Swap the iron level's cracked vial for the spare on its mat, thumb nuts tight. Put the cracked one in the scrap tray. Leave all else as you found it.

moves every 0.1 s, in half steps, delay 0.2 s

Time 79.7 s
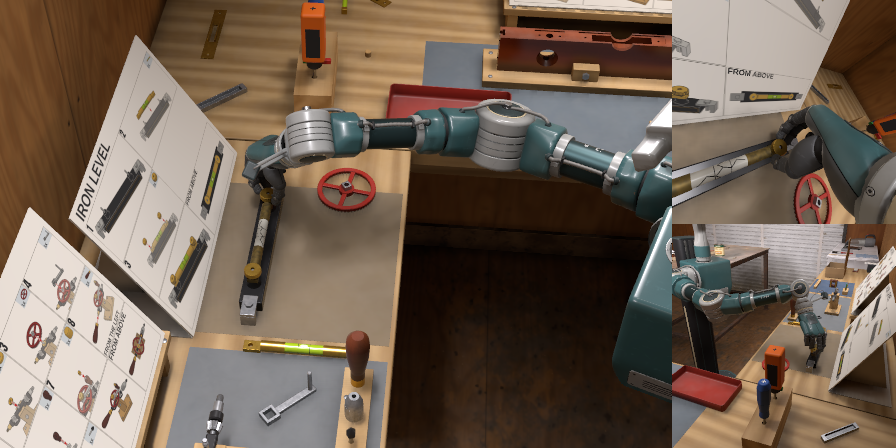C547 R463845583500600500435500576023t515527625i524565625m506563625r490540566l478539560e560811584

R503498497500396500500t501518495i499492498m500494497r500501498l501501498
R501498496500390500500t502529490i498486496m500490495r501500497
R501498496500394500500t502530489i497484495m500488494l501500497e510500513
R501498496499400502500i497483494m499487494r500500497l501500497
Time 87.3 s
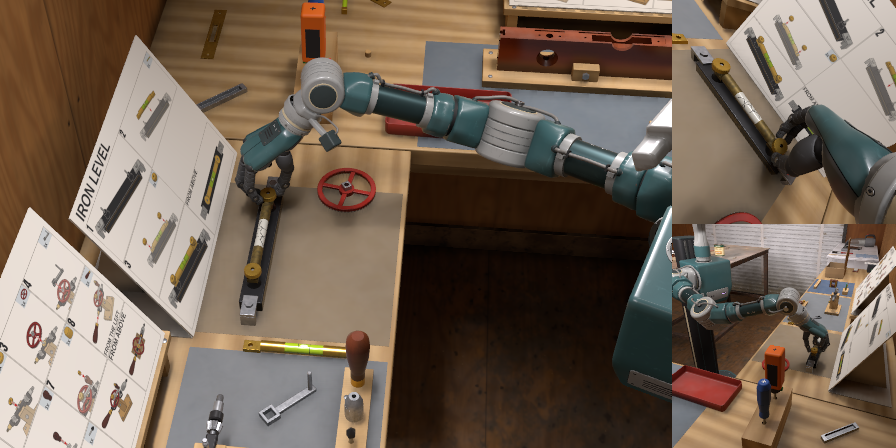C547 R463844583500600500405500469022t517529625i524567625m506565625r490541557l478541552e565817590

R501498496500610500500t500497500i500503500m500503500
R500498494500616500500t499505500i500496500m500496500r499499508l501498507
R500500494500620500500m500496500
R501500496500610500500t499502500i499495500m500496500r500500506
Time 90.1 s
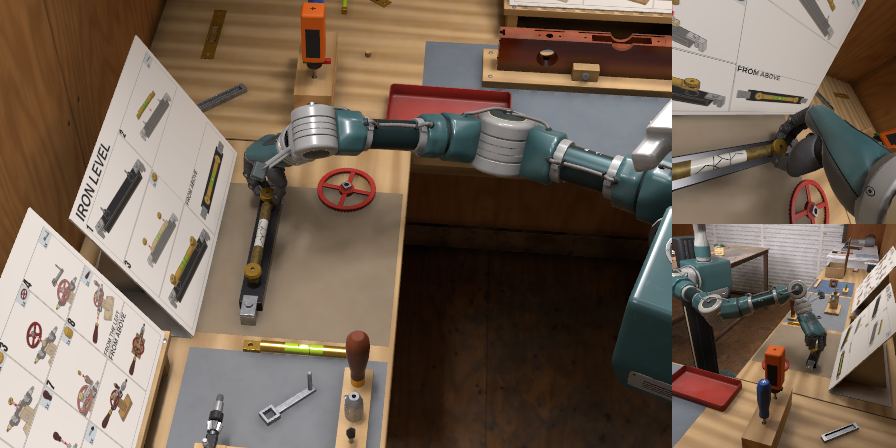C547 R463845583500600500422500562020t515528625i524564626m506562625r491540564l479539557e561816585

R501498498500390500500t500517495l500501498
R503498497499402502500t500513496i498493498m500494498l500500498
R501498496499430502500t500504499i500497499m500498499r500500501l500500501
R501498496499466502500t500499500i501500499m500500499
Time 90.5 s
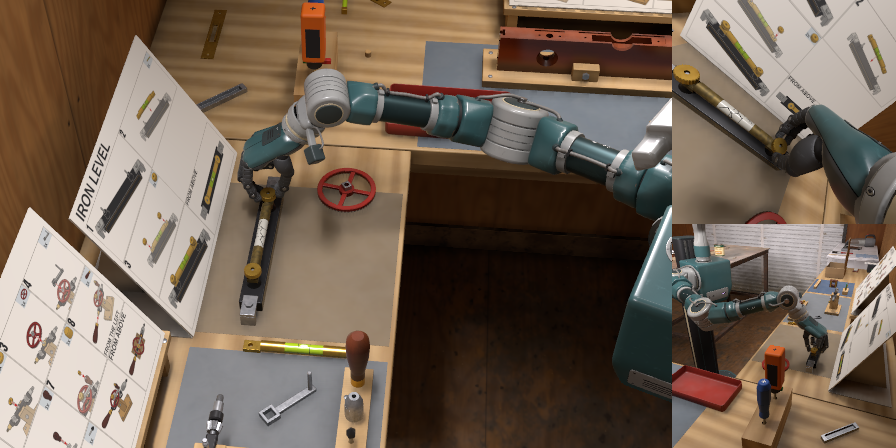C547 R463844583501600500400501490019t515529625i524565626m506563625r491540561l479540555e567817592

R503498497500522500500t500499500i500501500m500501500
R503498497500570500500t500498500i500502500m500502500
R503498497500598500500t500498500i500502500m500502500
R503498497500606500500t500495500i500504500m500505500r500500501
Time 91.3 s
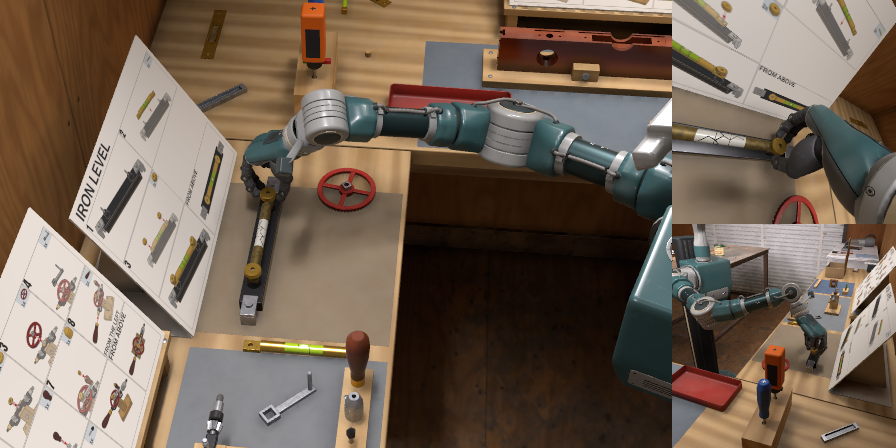C547 R464845583501600499415501553024t515527625i524566626m506567625r490540565l479539558e565816590

R501498496500516500500t504511497i499495498m500496499r500500499l500500499
R501498498501456498500t505517495i499492497m500493498r500500497l500500497
R501498498501414498500t505519494i499491497m500494497l501500497
R501498498500388500500r500500497
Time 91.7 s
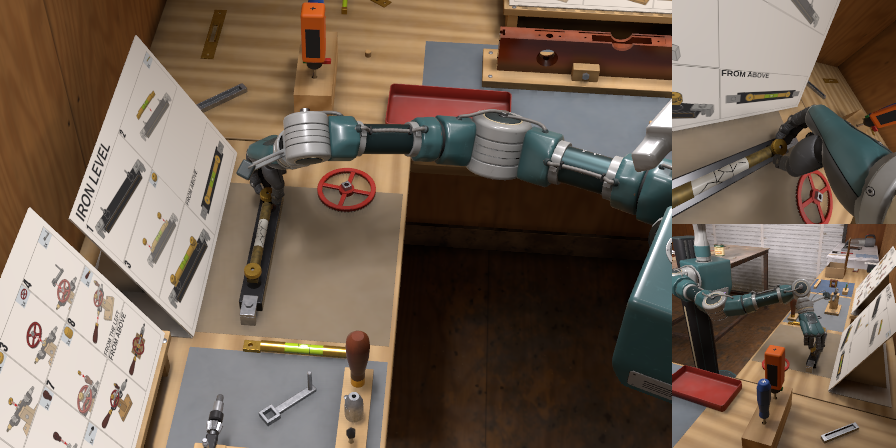C547 R463844583500600500439500579021t513529625i524564626m506564625r490540565l479539559e559814581

R500498497500380500500i498490497m500496498r500500497l501501498e534504547
R500498497500386500500t502516495l501500498
R501496496499394502500r500500497l500500498
R501498496499418502500l500500498
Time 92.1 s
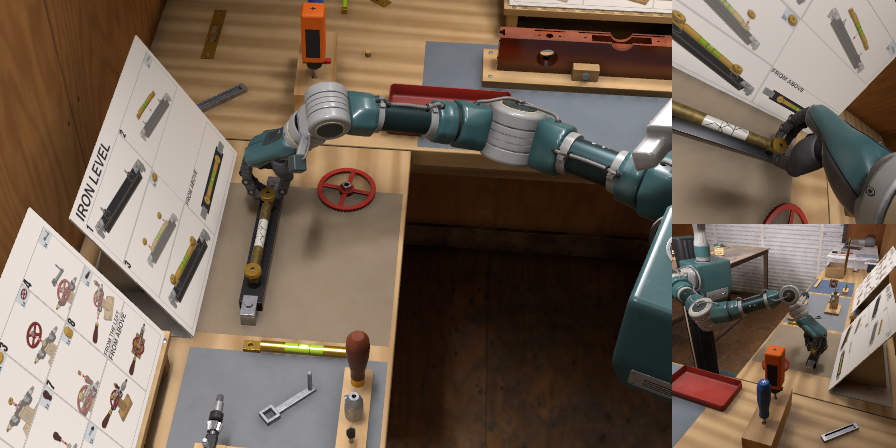C547 R464845583501600501401501517019t515530624i524565626m506563624r490540561l479540556e566817592

R501498496499456502500r500501497l500500498
R502496494499486502500
Rr500501498l500501498
hold
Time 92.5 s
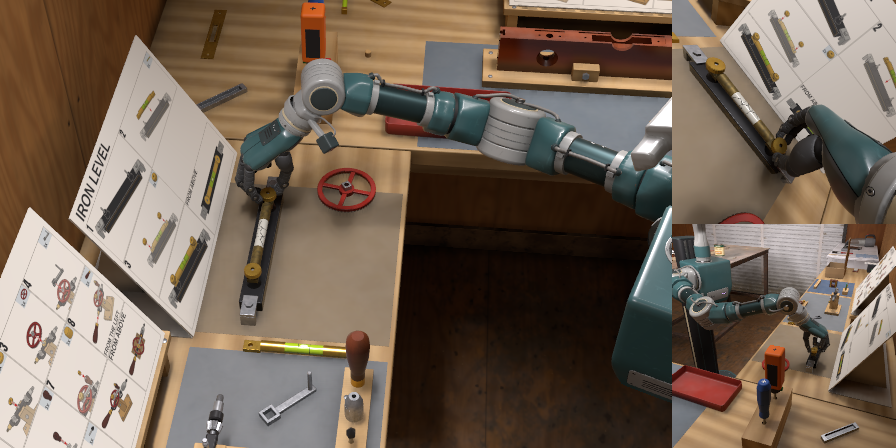C547 R463844583500600500404500472020t515530624i524565626m507563624r490540558l479540553e565816591

R502498494500498500500t502512497i499491498m500496499r500501499
R502498494500492500500t501504499i500497499m500499499r500500501l500499501
Rt500499500i500501500m500501500
R501498496500526500500t500499500i500501500m500501500
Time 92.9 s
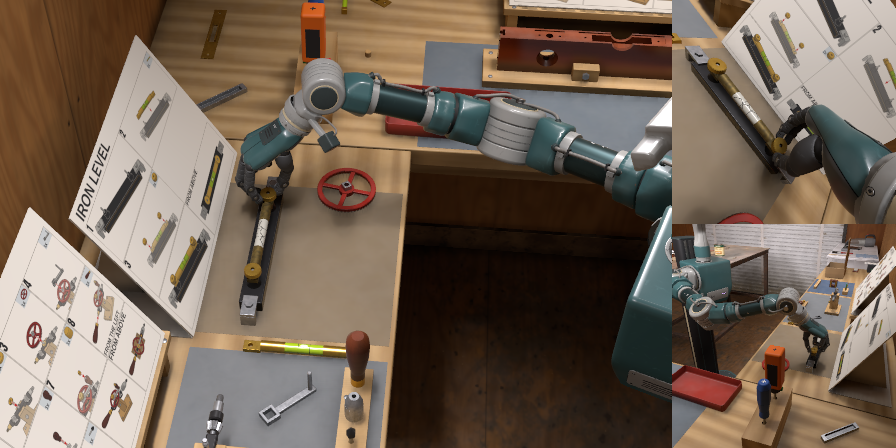C547 R463844583500600500404500471020t515530624i524566626m507564625r490541557l478541552e566816591

R503498497500568500500t500498500i500502500m500502500
R503498497500594500500t501498500i500503500m500502500
R503498497500604500500t501495500i500504500m500504500r500500501l501500501
R498498496500610500500t501505500i500494500m500498501r500499508l501499507
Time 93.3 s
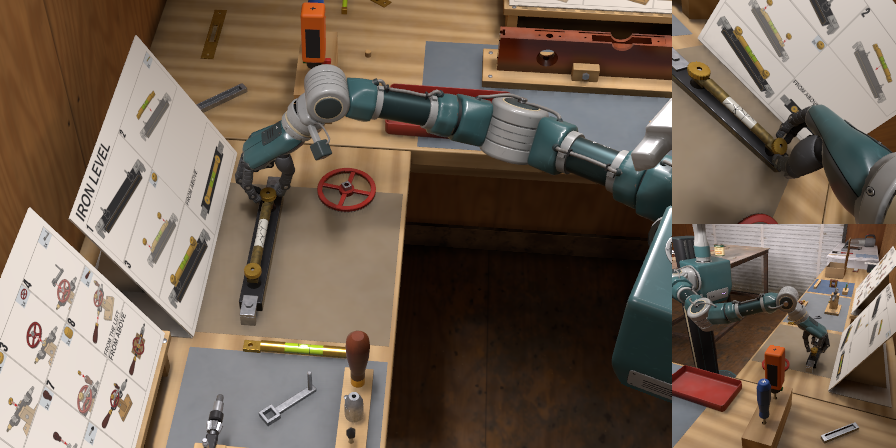C547 R464844583500600500400500497025t514527625i524568626m507566625r490541558l478540553e567817593

R498498496500618500500m500496501
R500498497500614500500i499492499
R501498496503576500500t501501499i499497499m500494500
R501498498503524500500t501505499i499496499m500498499
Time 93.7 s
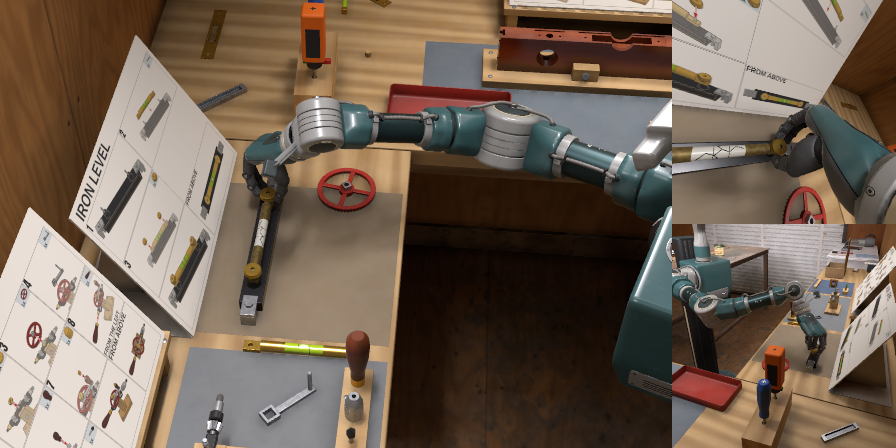C547 R463844583500600499426501567022t514527625i525565626m507565626r490540565l479539559e563816588

R503500500501462498500t502511497i499494498m500496498r500501499l500501499
R503500500498416499500t503517496i499492498m499494497r500500497l501500497
R503498500500390500500t502515496i499493498m499495498l501500497e543522560
R503498500500382500500t500516496i499491498m500494498r500500497l501500497e537506550
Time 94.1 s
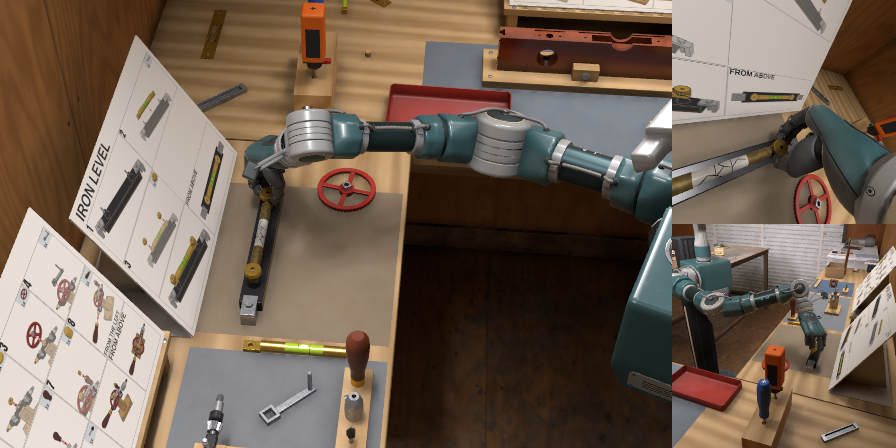C547 R463844583500600500429500571021t515528625i524563626m507563625r490540565l479539559e560814583

R503498500502386501500t499517495i498490497r500500497l500500497
R501498498500394500500t499517495i498489497m500493497r500500497
R501498498499412502500t500509497i499494498m500496498r500500499l500500499
R501498498499442502500t500501500i500499500m500499500r500500502l500500501
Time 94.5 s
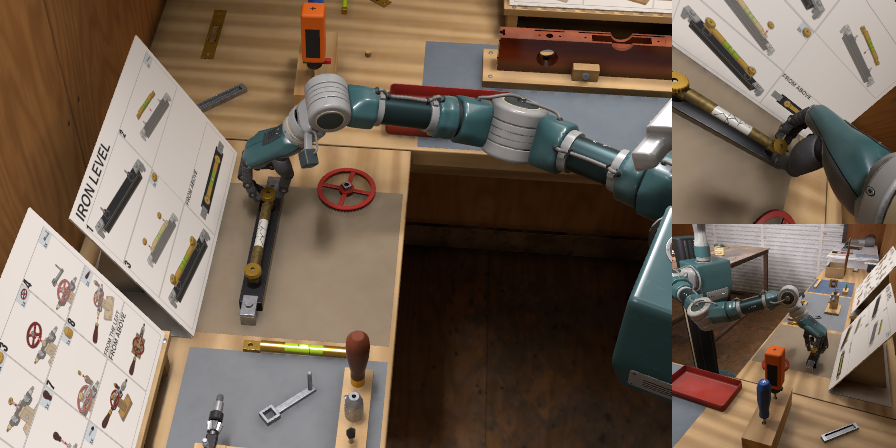C547 R463844583500600500400500501019t515529625i525564626m506563625r491540561l479539555e567817593

R503498497499486502500t501499500i500501500m500501500r500500502
R503498497500542500500t500498500i500502500m500502500
R504500498500580500500t500498500i500502500m500502500l501500501
R503500497500600500500t500498500i500502500m500502500
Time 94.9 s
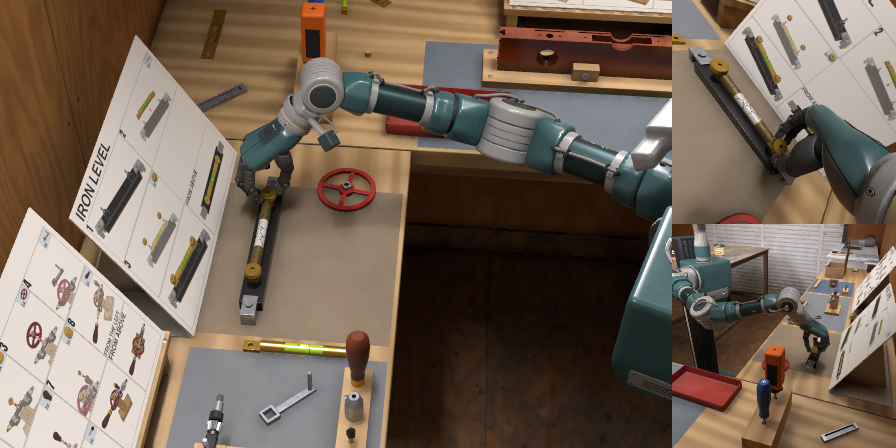C547 R463844583500600500404500473023t516527625i525565626m506565626r491540562l479539555e565816591

R500500497500606500500t500496500i499506499m500504500r500500502l500500502
R498498496500614500500t499507500i499496499m500494500r499500504l500500504
R500498494500622500500t499507500i499497500m500494500
R501498496500600500500i499499500m500494500
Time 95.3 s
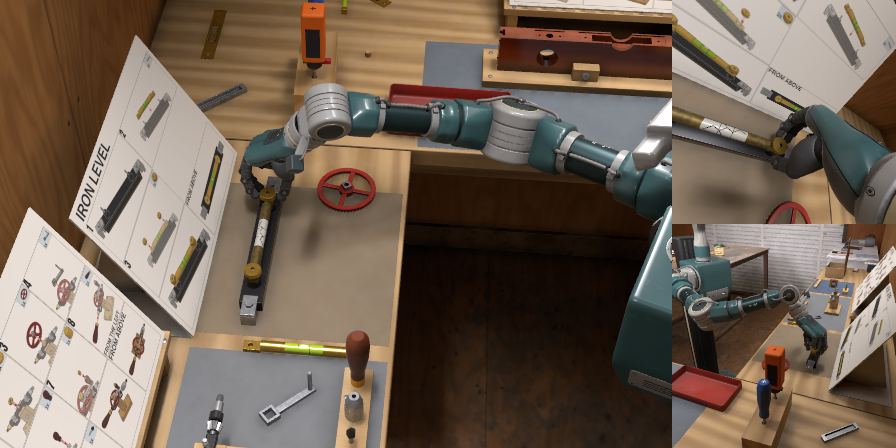C547 R464845583500600500408500540030t516525625i524570626m506568626r491540563l479539557e566817592

R500498494502556501500t501501499m500494499
R500498497501496498500t504509498i500495499m500496498r500501499l500500499
R500498497501442498500t504516496i500491498m500495497r500500497l500500498
R501498496500402500500t505521494i499490497m499493496l501500497e543518563
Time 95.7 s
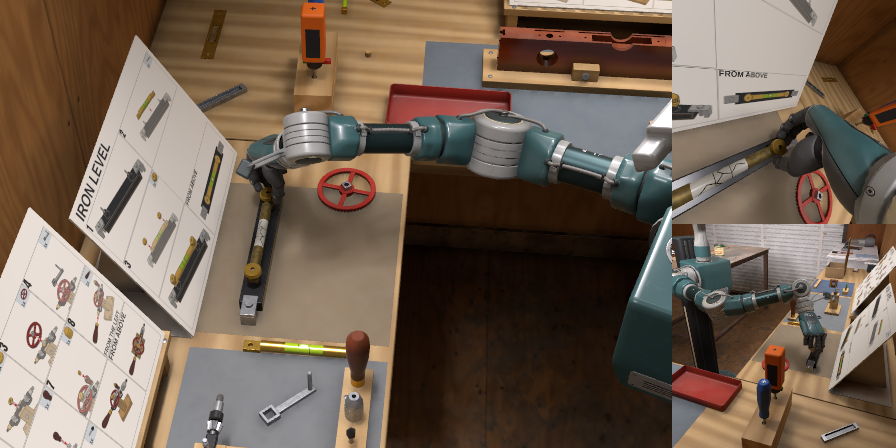C547 R463844583499600500443500582023t512527625i523568626m506561626r490540566l479539560e559814581

R501498496500384500500t503520494i499493498r500500497
R500498494500382500500r500500497l501501497e532504540
R500498494500388500500t502517495i498491498m500494498r500500497
R500496494499398502500t501514496i499492498m501495498l500500498
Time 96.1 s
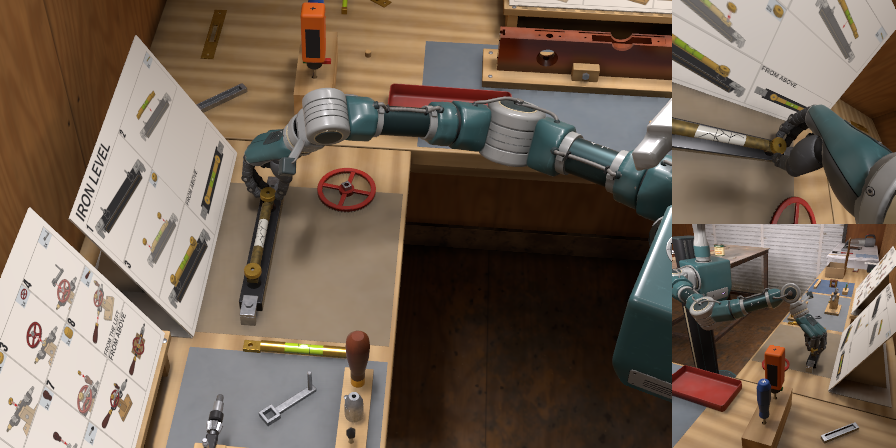C547 R464845583501600500405501531018t514530624i524565625m505560625r490540563l479539557e565816591

R501498493499424502500t501506499i500496499m500498499r500500501l500499500
R502498494499456502500t500499500i501500500m500500499l500500502
R504498493500510500500i500501500m499501500
R504498495500560500500t501499500i500502500m500501500
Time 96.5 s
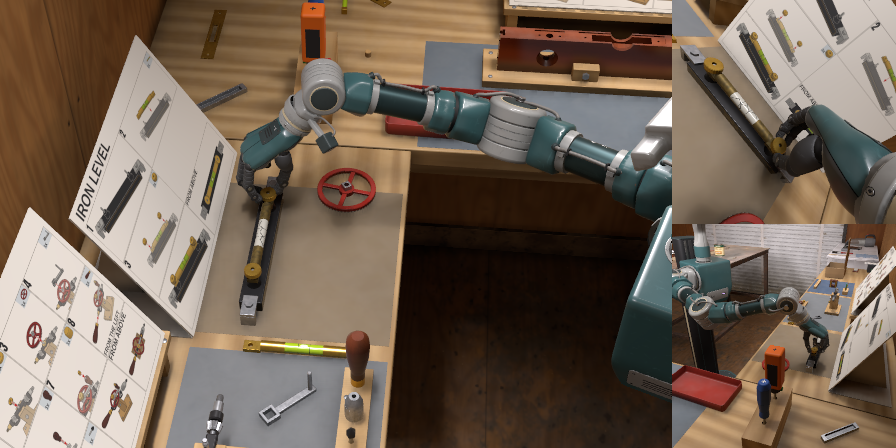C547 R463844584500600500404500470019t514529625i524566625m506561625r490540561l479539555e566816591

R504498495500592500500t501499500i500503500m500502500
R503498497500604500500t501496500i500505500m500504500
R501498496500610500500t501504500i499496500m501500500r500500504l500499503
R500500497500618500500t501507500i499494500m501500500
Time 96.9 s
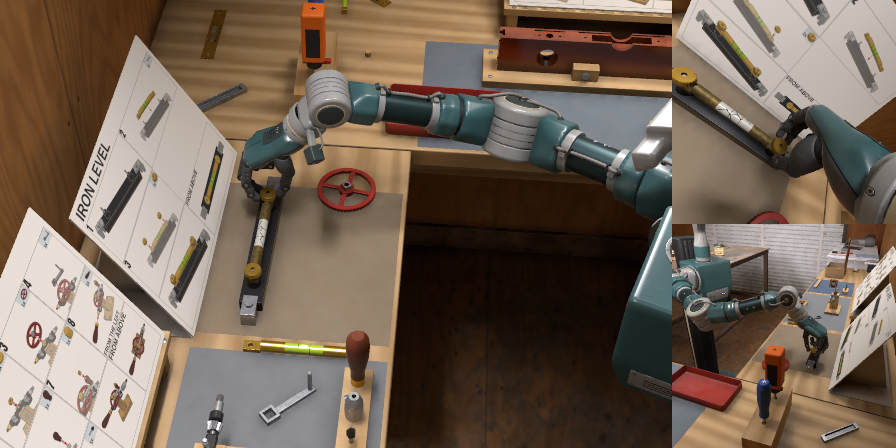C547 R464844583500600500401500510024t514527625i525569626m505564625r490540562l479540557e567817593

R500500497500620500500m501500500l500500502
R500498497502586501500t501504499i500498500m500499500
R501498498503536500500t503510497i499496499m500496499r500501499l501501499
R502498501503472500500t504516495i499493498m500493498r500500497l501500497
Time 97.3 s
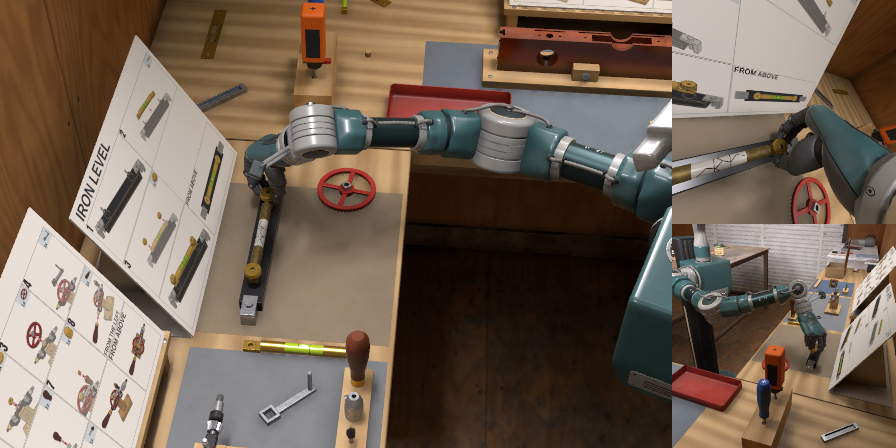C547 R463844583500600499437501578022t513528625i524566626m506565625r490540566l478539559e561814585

R502498501501424498500t505519494i499492497m500492497l501500497
R503498500500394500500m500494497r500500497
R501498498500382500500t502518495r500500497l500500498e538512551
R501498498500384503500i498491498r500500497l500500498
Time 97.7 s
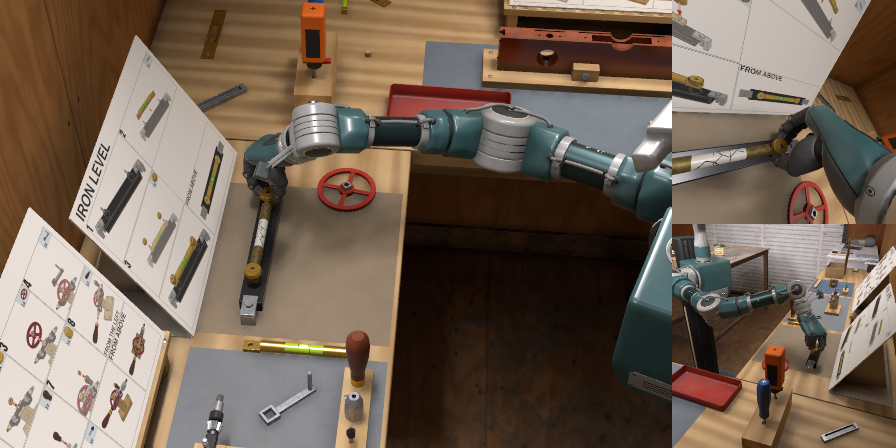C547 R464844583501600500419501559020t515529625i524565625m506563625r490540563l479539557e562815586

R500496497500392503500t500517495r500500497l500501498
R500498497499410502500
R501498496499446502500i499490497r500501497l500501498
hold
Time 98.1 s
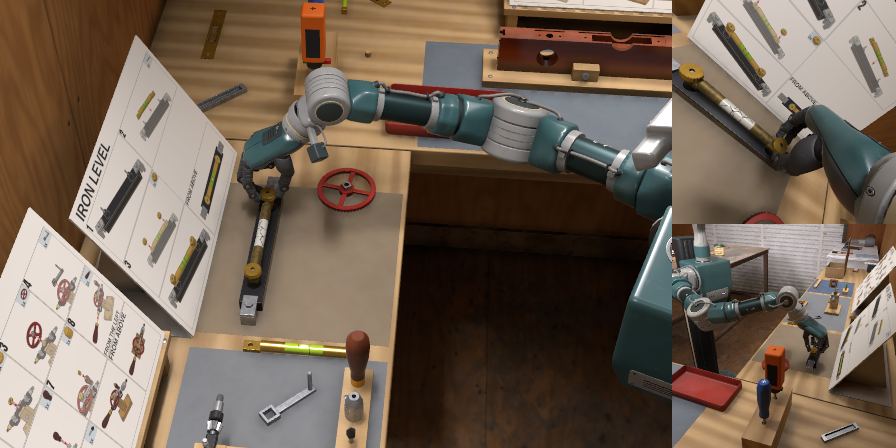C547 R463844583501600500401501487020t516530625i524566626m506564625r490540560l479540554e567817593

hold
Rt500513496i499492498m500495499r500501498l500501498
Rt500511497i499493498m500496499
Rr499501499e497490500
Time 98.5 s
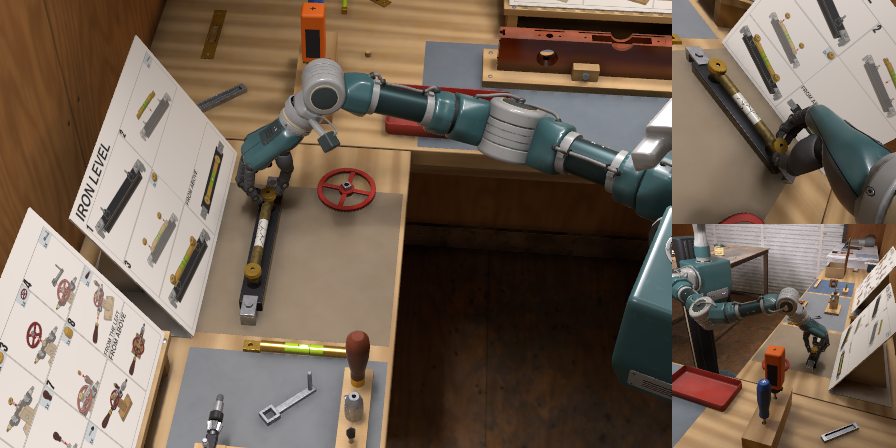C547 R463844583500600499404500472020t515530625i524566626m506564625r490541557l478541552e566816591

Rr499502499
hold
hold
R503498497500492500500t501508498i499496499m500497499
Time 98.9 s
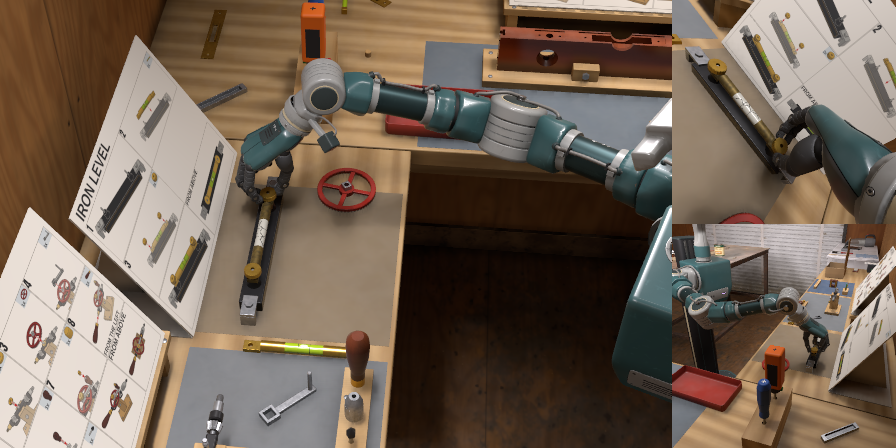C547 R463844583500600500404500472020t514530625i524566625m507564625r490543556l478542551e566815592

Rt500502500i500499500m500499500r500499500
R503498497500524500500t500499500i500501500m500501500
R503498497501566498500t500499500i500501500m500502500e512514510
R503498497502594501500t500498500i500502500m500502500
R501498496502606501500t500498500i500503500m500502500
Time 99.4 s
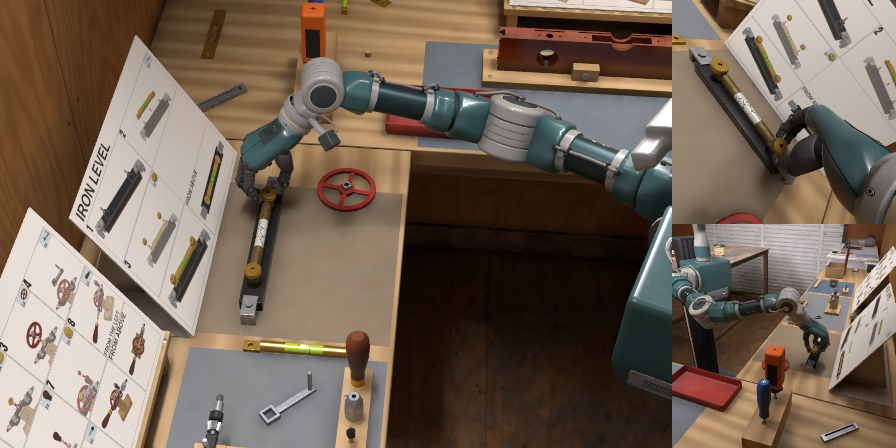C547 R463844583500600499403500474023t514529625i524567626m507565626r490542556l478542551e566815592

R501498496500612500500t501502500i499495500m500499500r500498510l501497509
R500498494500618500500
R500498497500612500500i500493500m500499500
R501498498501574498500t501506498i500498499m500498499
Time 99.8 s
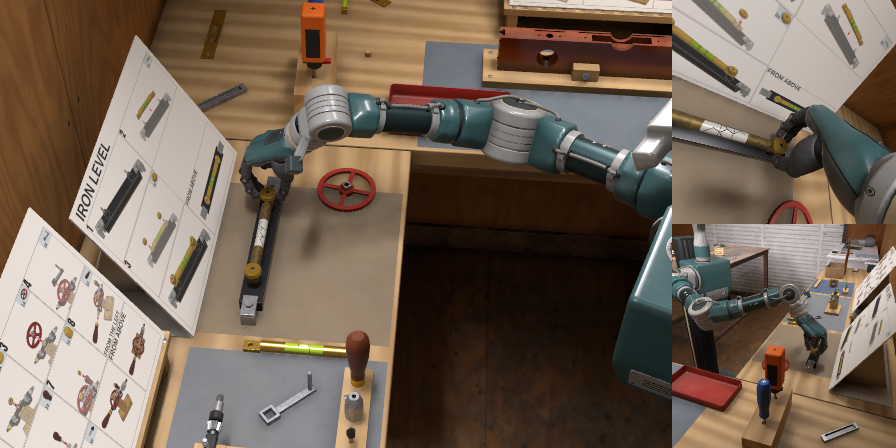C547 R464844583500600499409500542026t514527625i524568626m507567626r490541558l478540553e565816591

R503498500501524498500t502512497i499496498m499495498r500501499l500501499
R504500501501462498500t502516495i499494497m499493497r500500497l501500497e519504530
R504498501500416500500t502513496i499495498m500495498r500500497l501500497
R504498501500390500500t501514496i499494498r500500497l501500497
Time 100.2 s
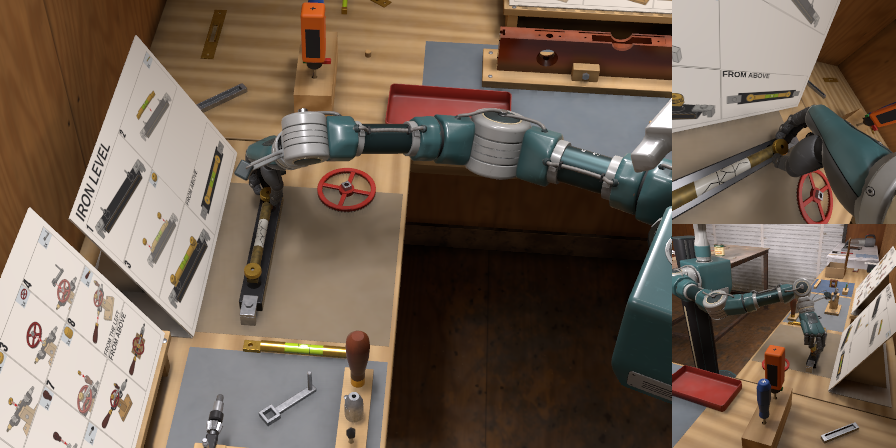C547 R463844582500600500442500581021t514529624i524565626m506566625r490540565l479539559e559813581

R502498501502382501500t499515495i498492498m500494498r500500497e538514548
R500498500502386501500t498516495i498491498l500500498
R501496498502392501500r500501497l500500498
R501498498499412502500t499508498i499495499m500496499r500500499l500500499
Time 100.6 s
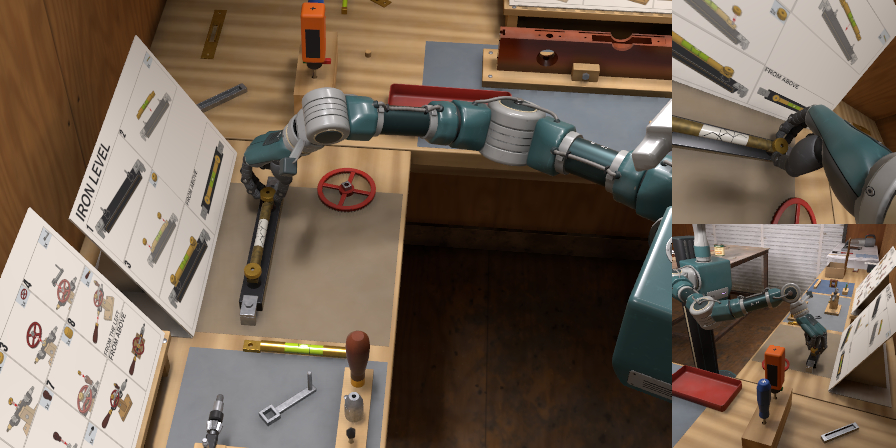C547 R464844583501600500404501529020t517531624i524565625m506565625r490540561l479539556e566816592

R501498498499442502500t500501500i500499500m500499500r500500501l500500501
R501498498499486502500t501499500i500501500m500501500
R501498498500540500500t500498500i500501500m500502500e506518502
R501498498500580500500t500498500i500502500m500502500
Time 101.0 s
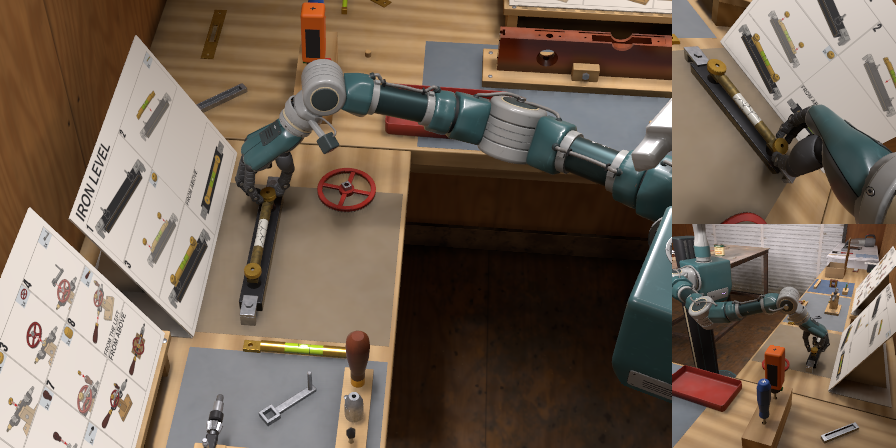C547 R464844583501600500404501470021t517530624i524566626m506565625r490540560l479539554e566815591

R503498497502602501500t500498500i500502500m500503500
R501500496502610501500t499500500i500500499m501500500r500500503l501500502
R500498494500618500500t498505500i500493499m500495500r500500505l500500504
R498498496500622500500i500494500m500495500l500500504
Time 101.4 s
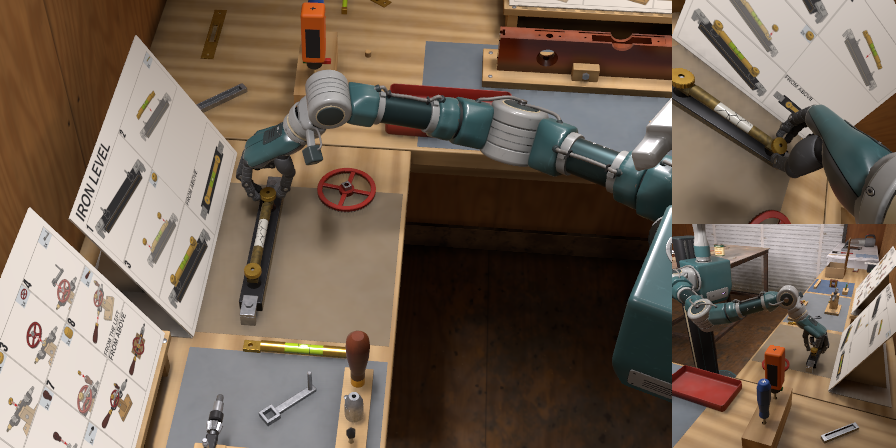C547 R464844583501600500401501513026t517527624i524569626m506568625r490540561l479539555e567818592

R501498496500596500500t499500500i500498500m500495500
R501498496502552501500i499502500m500495500
R503498497500490500500t503505499i499497499m500499499
R501498496501436498500t503512498i499494499m500498499r500500499l500500499
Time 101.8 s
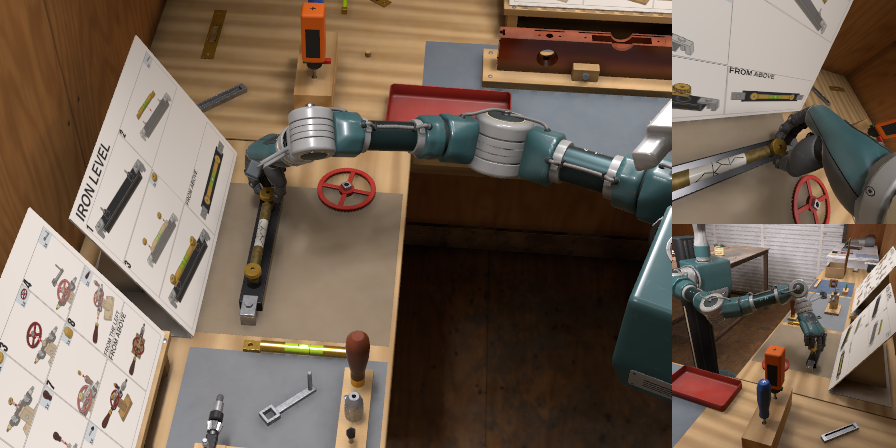C547 R464844583500600500438500579022t512528625i524565626m506564625r490540566l479539560e559815582

R501500498501402498500t503515497i499492499m500496498r500500497l501500497
R501500496500388500500t501514496
R501500496500386500500i499492498m500495498r500500497l501501497e530504539
R501500496500392500500t500514496i499490497r500500497l501500497
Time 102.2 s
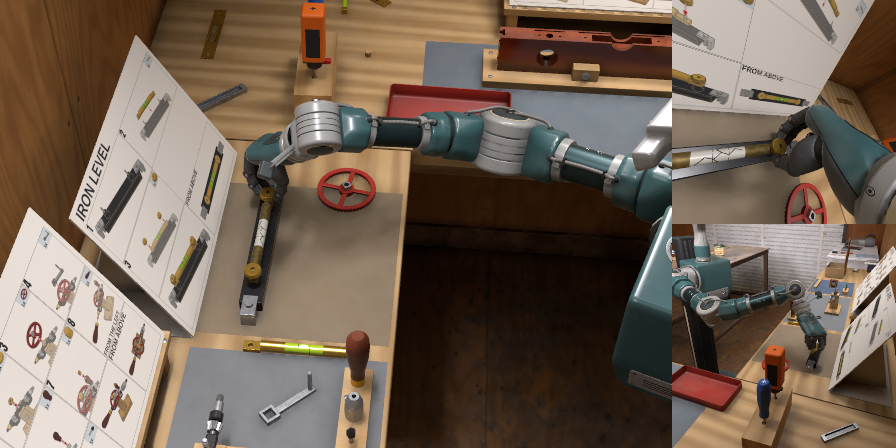C547 R464844583501600500417500556020t514529625i524565626m506563625r490540564l479539558e563817587

R501498496500400500500t501512497i499491498l500500498
R502498494499426502500t500505499i499496499m500498499r500500501l500500501
R502498494499456502500t501500500i499501500m500501500
R504500495498512499500t501499500i500502500m500501500
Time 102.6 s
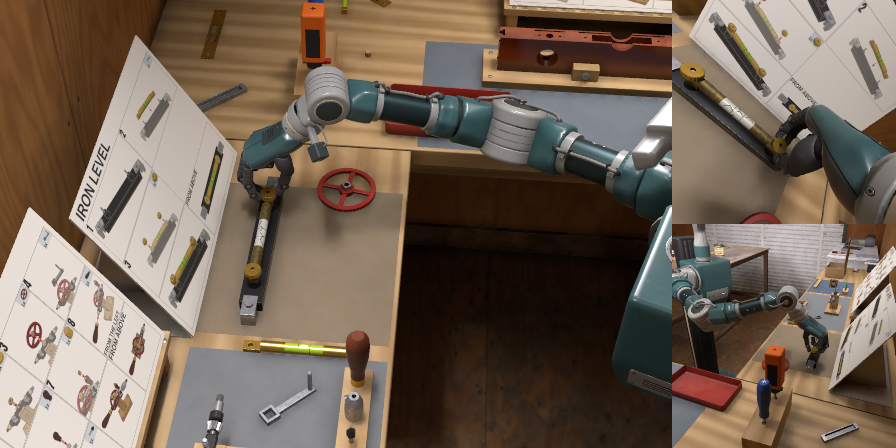C547 R463844583500600501401501485019t513530624i524565626m506563625r490540561l479539555e566817592

R504500495498562499500t501498500i500502500m500502500
R504500495500596500500t501498500i500502500m500502500
R501500496500610500500t501496500i500505500m500504500
R500498497500616500500t501505500i500496499m500499500r500500504l500500503
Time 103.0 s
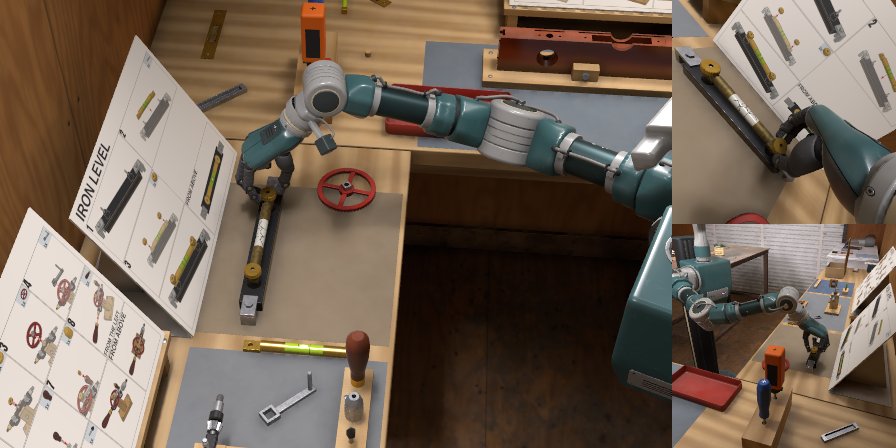C547 R464844583500600500401500486024t514528625i524568626m506566626r490540562l479539556e566818592

R498498496500620500500t501507500i500496499m500499500
R501498496500614500500i500497500m500499500
R501498496502576501500t501505498i499498499m500498499
R501498498503524500500t502511496i499495498m500495498r500500497l500500498
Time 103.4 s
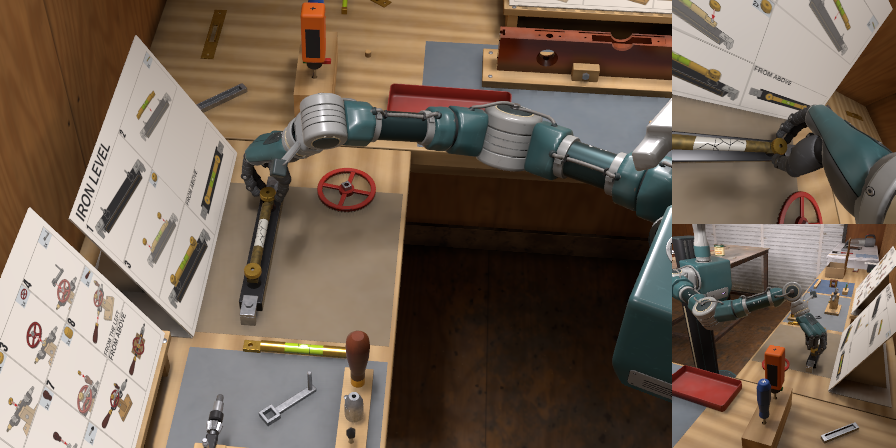C547 R464844583500600499420501560024t514528625i524567626m506567626r490540566l479539559e563817587

R502498501501462498500t504516495i499492498m500493497
R502498501501416498500r500500497l501500497
R501498498500388500500t503516495r500500497e542516562
R501498498500380500500t501516495m500496499r500500497l501501498
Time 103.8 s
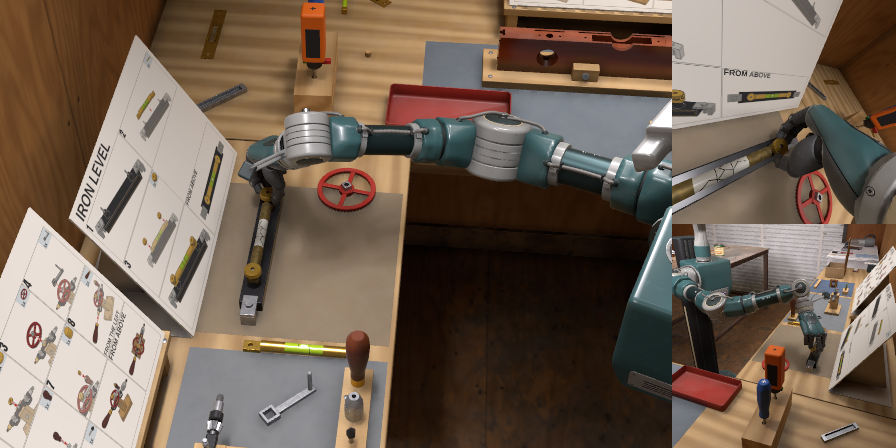C547 R464844583500600500435500576020t513529624i524565625m506564625r490540564l479539558e560816583

R500498497500386500500r500500497l500500498e519496527
R500498497500394500500i499492498r500500497l500500498
R501496496499416502500
R501498496499452502500r500501497l500501498
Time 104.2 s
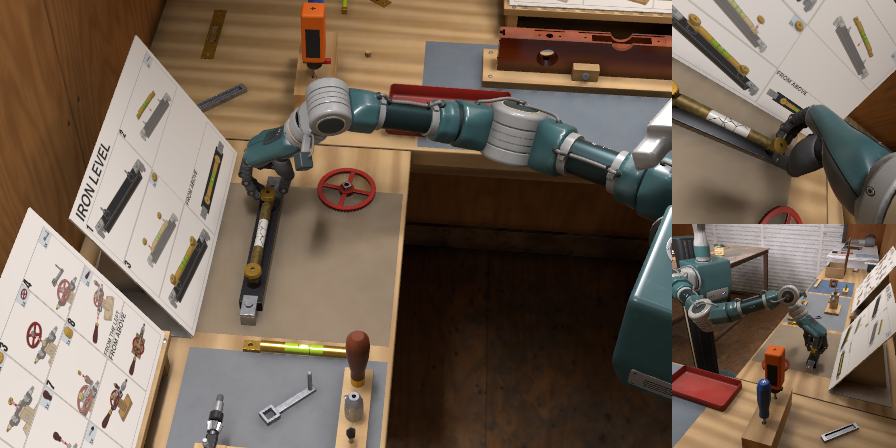C547 R464844583501600500400501510020t515531624i524566625m506564625r490540561l479540555e567818592

hold
Rt500510498i499494499m500497499l500501498
Rt500510497i499494498r499501499
R501498496500498500500t500509498i499495499
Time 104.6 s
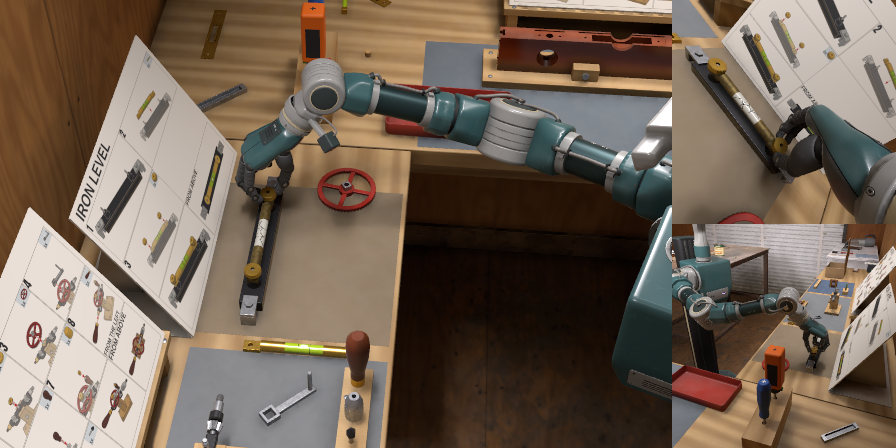C547 R463844583500600500404500472020t514531624i524566625m506564625r491541557l479541553e565816591

R503498497500492500500t501504499i500498500m500499500r500501500
R503498497500490500500t501500500i500501500m500501500r501499501l500500501
R503498497500524500500t501499500i500501500m500501500
R503498497500568500500t500499500i500502500m500502500
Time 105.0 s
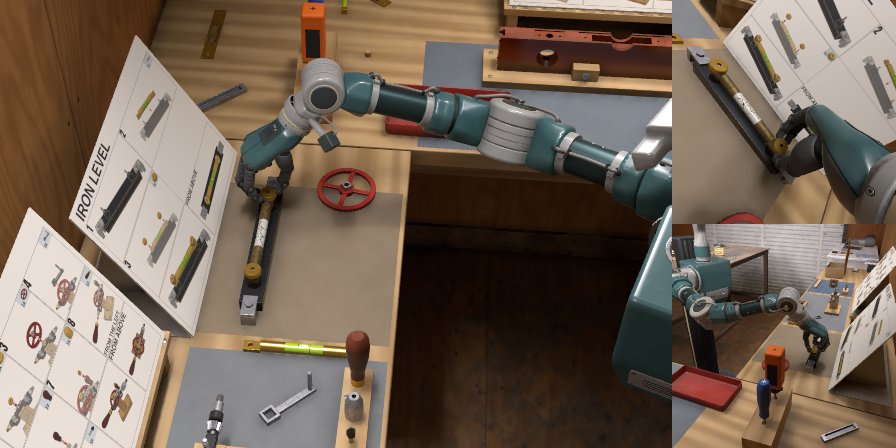C547 R463844583500600500405500470021t513530624i524566626m506565625r490542557l478541551e565816591

R503498497500598500500t500498500i500503500m500502500
R501498496500610500500t500497500i500504500m500504500
R500500497500616500500t501501500i500494500m500496500r499500509l501498507
R500500497500622500500t502501500i500494500
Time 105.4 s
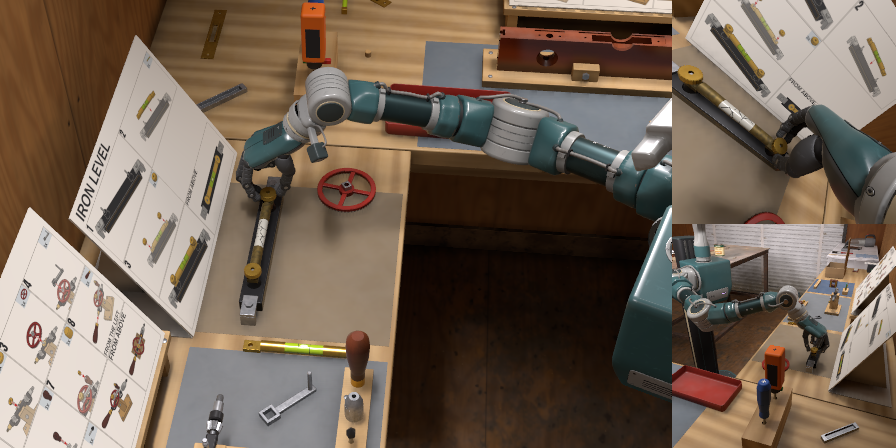C547 R464844583500600500400500506025t514528624i524569626m506567625r491540558l478541552e567817593

R500498497500612500500i500493500r499500506
R501498496503570500500i499498499m500495500
R504498498503516500500t501505499i499497499m500498499
R504498501501456498500t501511497i499494498m500495497r500500498l500500499
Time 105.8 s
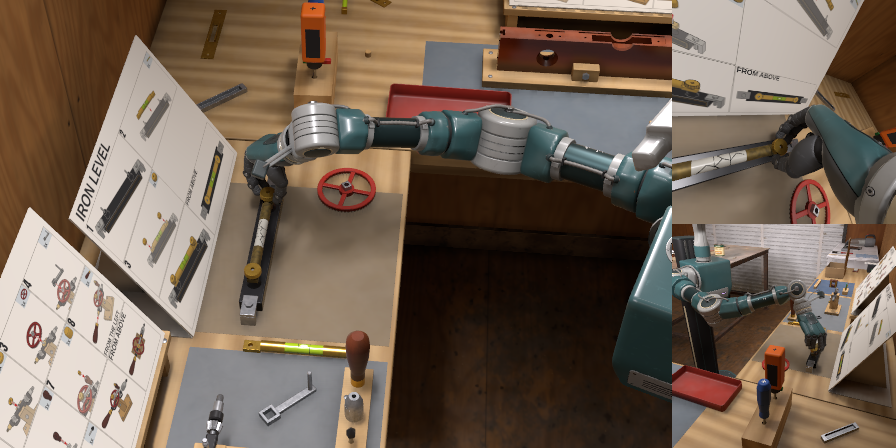C547 R463844583500600499434501575023t515527625i524565626m506564625r490540566l479539559e560815583

R504500501501414498500t501516496i499492498m499493497r500500497l500500497
R504498498501388498500t500516495i499491497m499493497
R504498498500382500500r500500497l501501497e536510547
R503498500500386500500t499514496i498490497m500493497r500500497
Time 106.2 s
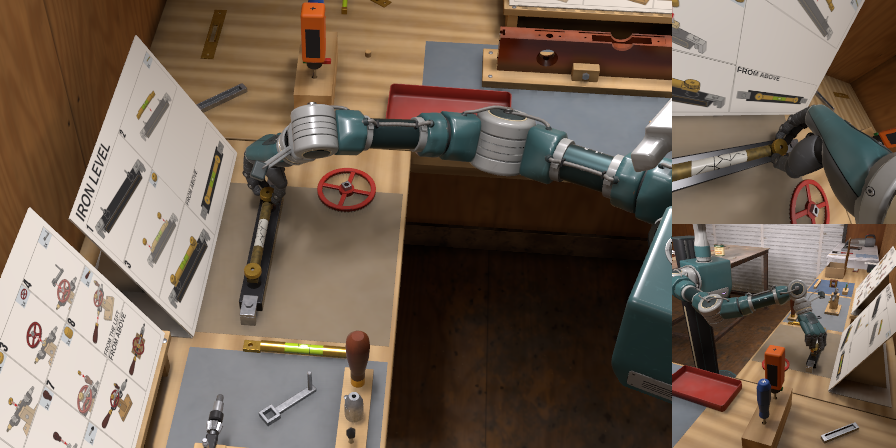C547 R463844583500600500422500563021t516528624i524564626m506563625r490540564l479539558e562816587

R503498500499394502500l501501498
R501498498499414502500t499507499i499495499m500496499r500500499
R501498498499444502500t500500499i501500500m500499500r500500502l500499501
R503498497502494501500t500499500i500501500m500501500r500500502
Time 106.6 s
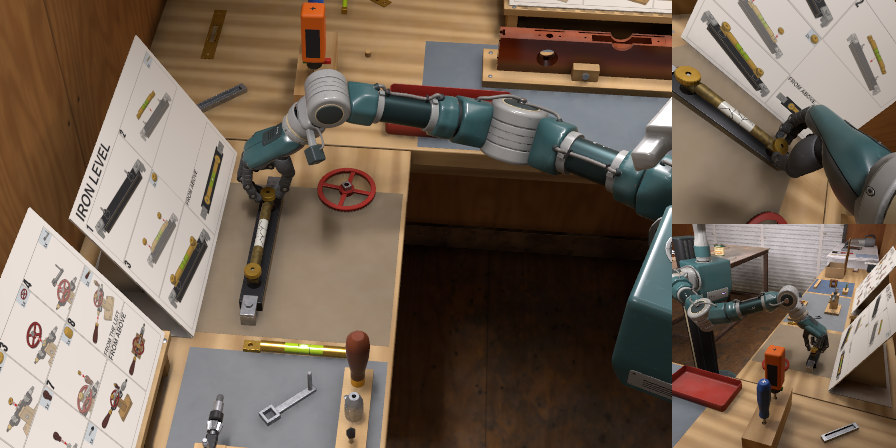C547 R463844583501600500400501490020t516530624i524565625m506564625r490540561l479540555e567817592

R503498500500548500500t500499500i500502500m500502500
R504498498500586500500t500498500i500502500m500502500
R503498497500604500500t500498500i500502500m500502500
R500500494500610500500t499501500i499498499m501499499r500500504l500500504
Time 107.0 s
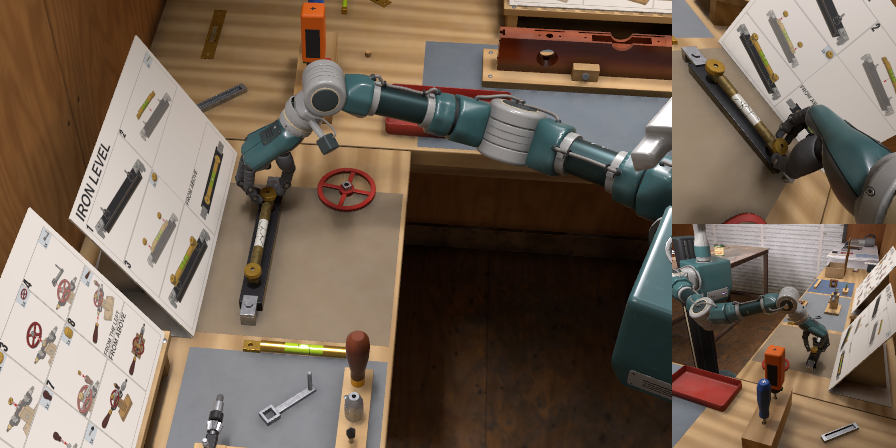C547 R464844583500600500402500481024t516528624i525567626m506566626r490540562l479539556e566817592

R498500496500616500500t499504501m501495500
R498498496500620500500t499504500i499499500
R501496496502592501500t500499500m500495500
R500498494502546501500m500494499
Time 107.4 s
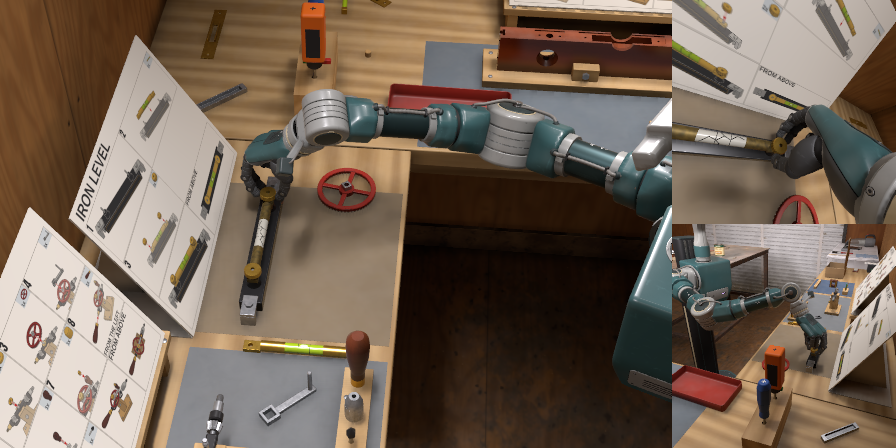C547 R464844583501600499415501553024t515528624i524567625m506565625r490540566l479539559e564817589

R501500498500484500500t501504499i500499500m500498499
R503500497500432497500t501512498i500496499m500496498r500500498l500500499
R503500497501398498500t501518496i499493498m499494497r500500497l501500497e542516562
R503500497500384500500t500518495i499493498m499492497r500500497
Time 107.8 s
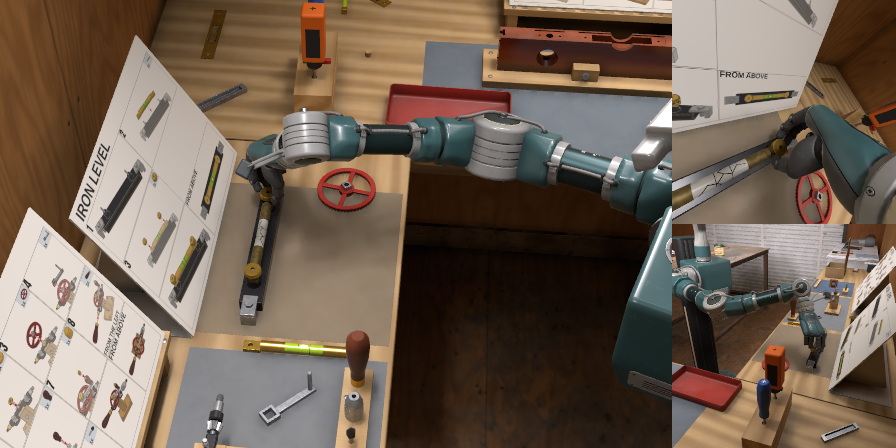C547 R463844583500600500439500579024t515526625i524567626m507562626r490540566l479539560e559815582

R503498497500384500500t499516495r500500497l501500497e529502537
R500498497499390502500m500491496r500500497
R501498496499402502500t499511497i499494498m500493497r500500498
R501498496499430502500t500504499i500498499m500498499r500500501l500500501
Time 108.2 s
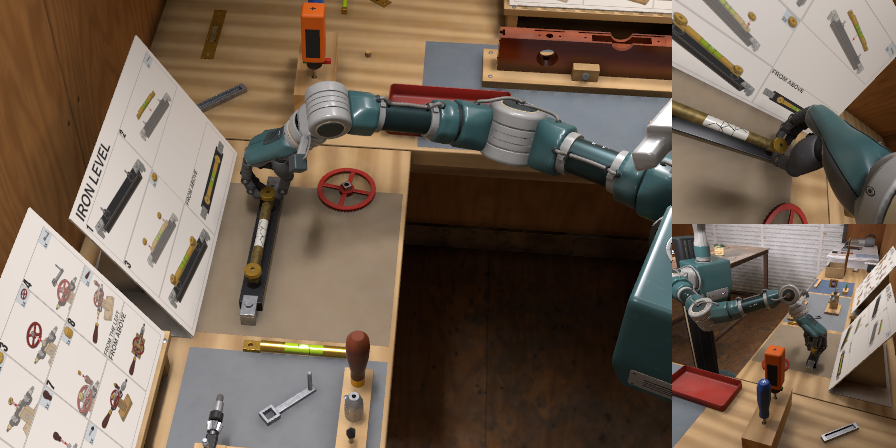C547 R464844583501600500401501517019t516530624i524566625m505563626r490540563l479539557e567817592

Rt501500500i500501500m500501500
R504498495500522500500t500499500i500501500m500501500
R503498497500570500500t500498500i500502500m500502500
R503500497500598500500t500498500i500503500m500502500
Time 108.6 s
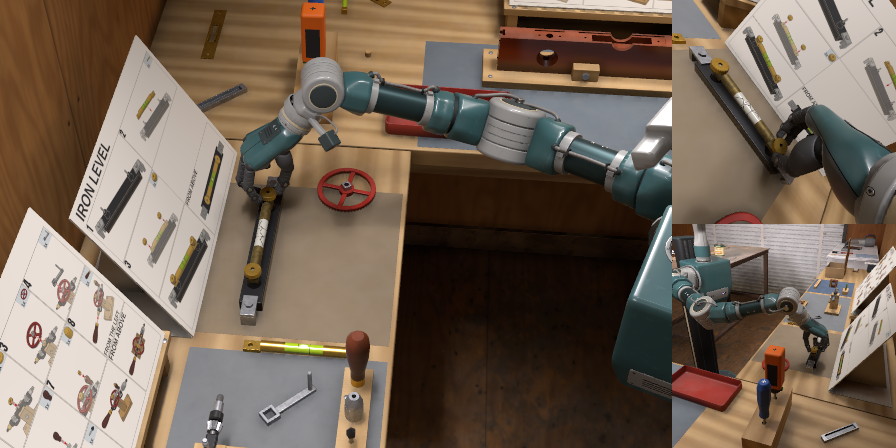C547 R463844583500600500405500469021t516529624i524567625m505563626r490540562l479539556e565816591

R501500498500608500500t500496500i500504500m500503500
R501498496500612500500t499505500i500497500m501499499r500500503l500500503
R498498496500620500500i500496500
R500498494502610501500m501499500
